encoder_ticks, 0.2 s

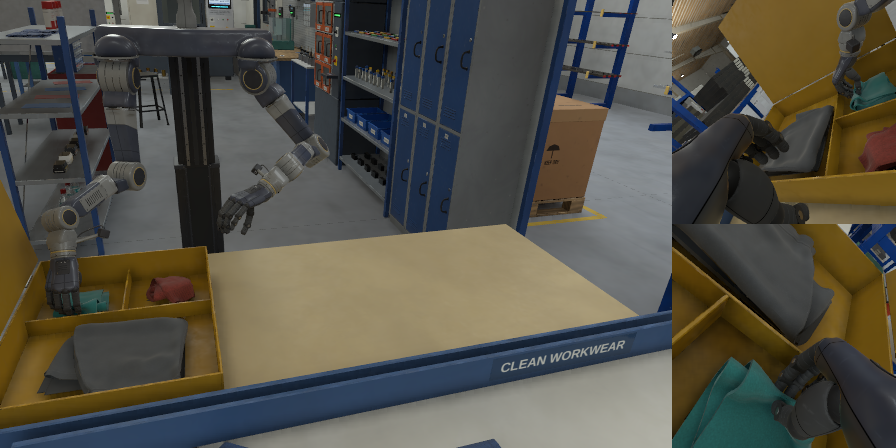R joints 15 15 16 67 17 -54 -40, 497 -347 36, -7 0 -100, 100 4 -7, 6, tips 14 39 123, 21 59 125, 4 60 125, -13 56 122, -28 57 109. L joints 64 38 -87 92 82 -48 -54, 484 74 223, 19 -35 -92, -43 81 -40, 60, tips 15 -9 124, 21 -84 125, 4 -84 126, -12 -85 122, -27 -86 109. Torso joints 751. Base. Camera 1746 -30 809, -87 28 -41, 29 96 4
2215,2214,2225,2816,2239,1430,1595,6,14,39,123,21,59,125,4,60,125,-13,56,122,-28,57,109,2778,2479,1055,3098,2986,1501,1437,60,15,-9,124,21,-84,125,4,-84,126,-12,-85,122,-27,-86,109,751,0,0,2048

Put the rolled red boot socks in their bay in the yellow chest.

2216,2218,2225,2802,2239,1438,1593,0,17,52,117,21,51,122,5,56,123,-13,54,121,-28,56,109,2778,2479,1055,3098,2986,1501,1438,60,15,-9,124,21,-85,125,4,-84,126,-12,-85,122,-27,-86,109,751,0,0,2048
